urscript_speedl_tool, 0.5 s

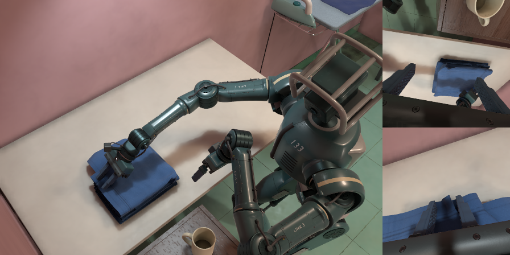R -281 1189 738, -63 64 -44, -57 0 82, 36. L 90 1039 695, -34 93 15, -74 -17 -64, 110. Base. Camera 2107, 2 77 64, 100 -3 0

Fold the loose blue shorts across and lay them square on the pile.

speedl(in_tool([-0.009, 0.003, 0.012, 0.00, 0.00, 0.00]), a=5) # right
rq_move(183) # right
speedl(in_tool([0.000, 0.000, 0.000, 0.00, 0.00, 0.00]), a=5) # left
rq_move(0) # left
set_base([0.000, 0.000, 0.000])
